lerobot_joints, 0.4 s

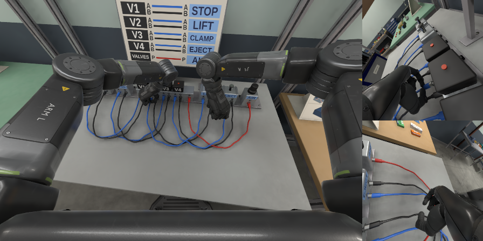R joints 97 24 -110 87 -76 97 18, 444 -146 948, 15 14 -98, -72 -67 -21, 9, tips 18 30 106, 18 65 108, 6 43 74, -10 40 66, -22 40 59. L joints 90 7 -119 56 -96 96 -39, 552 160 893, -5 0 -100, 3 -100 0, 0, tips 17 -39 107, 21 -54 109, 6 -46 62, -10 -44 56, -22 -42 51. Torso joints 342. Base. Head 0 54. Camera 72 0 1424, 58 0 -82, 0 -100 0
{"right_j1.pos": 96.7, "right_j2.pos": 23.7, "right_j3.pos": -109.9, "right_j4.pos": 86.9, "right_j5.pos": -75.6, "right_j6.pos": 96.7, "right_j7.pos": 17.6, "right_grip.pos": 9, "right_thumb_x.pos": 17.7, "right_thumb_y.pos": 29.9, "right_thumb_z.pos": 106.4, "right_index_x.pos": 17.9, "right_index_y.pos": 64.5, "right_index_z.pos": 107.6, "right_middle_x.pos": 6.0, "right_middle_y.pos": 43.1, "right_middle_z.pos": 74.2, "right_ring_x.pos": -10.1, "right_ring_y.pos": 40.2, "right_ring_z.pos": 65.8, "right_little_x.pos": -21.6, "right_little_y.pos": 39.5, "right_little_z.pos": 59.3, "left_j1.pos": 89.7, "left_j2.pos": 6.7, "left_j3.pos": -118.6, "left_j4.pos": 56.2, "left_j5.pos": -96.0, "left_j6.pos": 95.8, "left_j7.pos": -39.1, "left_grip.pos": 0, "left_thumb_x.pos": 17.0, "left_thumb_y.pos": -38.6, "left_thumb_z.pos": 106.8, "left_index_x.pos": 21.2, "left_index_y.pos": -54.5, "left_index_z.pos": 108.9, "left_middle_x.pos": 6.5, "left_middle_y.pos": -45.7, "left_middle_z.pos": 61.9, "left_ring_x.pos": -9.8, "left_ring_y.pos": -43.8, "left_ring_z.pos": 55.7, "left_little_x.pos": -21.9, "left_little_y.pos": -42.4, "left_little_z.pos": 50.8, "t1.pos": 342.4, "forward.pos": 0.0, "left.pos": 0.0, "turn_left.pos": 0.0, "pan.pos": -0.1, "tilt.pos": 54.1}

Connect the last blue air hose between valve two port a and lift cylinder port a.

{"right_j1.pos": 96.6, "right_j2.pos": 23.7, "right_j3.pos": -109.9, "right_j4.pos": 86.7, "right_j5.pos": -75.6, "right_j6.pos": 96.8, "right_j7.pos": 17.5, "right_grip.pos": 9, "right_thumb_x.pos": 17.6, "right_thumb_y.pos": 29.5, "right_thumb_z.pos": 106.9, "right_index_x.pos": 17.9, "right_index_y.pos": 64.7, "right_index_z.pos": 107.4, "right_middle_x.pos": 6.0, "right_middle_y.pos": 43.2, "right_middle_z.pos": 74.3, "right_ring_x.pos": -10.2, "right_ring_y.pos": 40.3, "right_ring_z.pos": 65.9, "right_little_x.pos": -21.1, "right_little_y.pos": 39.4, "right_little_z.pos": 58.4, "left_j1.pos": 88.5, "left_j2.pos": 3.9, "left_j3.pos": -118.7, "left_j4.pos": 49.2, "left_j5.pos": -96.2, "left_j6.pos": 95.4, "left_j7.pos": -43.3, "left_grip.pos": 0, "left_thumb_x.pos": 18.7, "left_thumb_y.pos": -50.8, "left_thumb_z.pos": 100.2, "left_index_x.pos": 20.7, "left_index_y.pos": -42.4, "left_index_z.pos": 101.4, "left_middle_x.pos": 6.5, "left_middle_y.pos": -45.8, "left_middle_z.pos": 61.9, "left_ring_x.pos": -10.0, "left_ring_y.pos": -43.3, "left_ring_z.pos": 55.0, "left_little_x.pos": -21.5, "left_little_y.pos": -42.3, "left_little_z.pos": 50.9, "t1.pos": 342.4, "forward.pos": 0.0, "left.pos": 0.0, "turn_left.pos": 0.0, "pan.pos": -0.2, "tilt.pos": 54.0}
